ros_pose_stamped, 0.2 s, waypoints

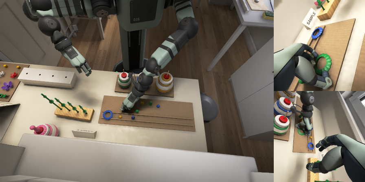R 391 -348 960, 1 1 -100, 86 51 1, 45, tips 12 11 105, 20 68 105, 5 68 105, -8 34 55. L 521 -187 756, -10 -8 -99, -62 79 0, 28, tips 13 -11 91, 13 -68 92, 5 -37 58, -8 -34 52. Base. Camera 817 -226 1478, -45 14 -88, 25 97 2
right_pose: {position: {x: 0.3910, y: -0.3481, z: 0.9596}, orientation: {x: 0.494, y: 0.870, z: 0.006, w: 0.002}}
right_gripper: {position: 0.0448}
right_thumb: {thumb_x: 0.0122, thumb_y: 0.0106, thumb_z: 0.1047}
right_index: {index_x: 0.0201, index_y: 0.0679, index_z: 0.1052}
right_middle: {middle_x: 0.0051, middle_y: 0.0680, middle_z: 0.1054}
right_ring: {ring_x: -0.0085, ring_y: 0.0338, ring_z: 0.0551}
left_pose: {position: {x: 0.5211, y: -0.1867, z: 0.7563}, orientation: {x: 0.324, y: -0.944, z: 0.023, w: 0.063}}
left_gripper: {position: 0.0285}
left_thumb: {thumb_x: 0.0132, thumb_y: -0.0114, thumb_z: 0.0911}
left_index: {index_x: 0.0132, index_y: -0.0684, index_z: 0.0918}
left_middle: {middle_x: 0.0052, middle_y: -0.0365, middle_z: 0.0576}
left_ring: {ring_x: -0.0082, ring_y: -0.0340, ring_z: 0.0516}
base: {forward: 0.0000, left: 0.0000, turn_left: 0.000}

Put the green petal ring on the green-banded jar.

right_pose: {position: {x: 0.3913, y: -0.3480, z: 0.9594}, orientation: {x: 0.488, y: 0.873, z: 0.005, w: 0.002}}
right_gripper: {position: 0.0452}
right_thumb: {thumb_x: 0.0124, thumb_y: 0.0104, thumb_z: 0.1047}
right_index: {index_x: 0.0201, index_y: 0.0681, index_z: 0.1053}
right_middle: {middle_x: 0.0048, middle_y: 0.0685, middle_z: 0.1054}
right_ring: {ring_x: -0.0084, ring_y: 0.0338, ring_z: 0.0552}
left_pose: {position: {x: 0.5208, y: -0.1874, z: 0.7679}, orientation: {x: 0.320, y: -0.945, z: 0.018, w: 0.065}}
left_gripper: {position: 0.0137}
left_thumb: {thumb_x: 0.0133, thumb_y: -0.0178, thumb_z: 0.0900}
left_index: {index_x: 0.0142, index_y: -0.0598, index_z: 0.0897}
left_middle: {middle_x: 0.0052, middle_y: -0.0365, middle_z: 0.0549}
left_ring: {ring_x: -0.0082, ring_y: -0.0340, ring_z: 0.0493}
base: {forward: -0.0002, left: -0.0001, turn_left: -0.001}
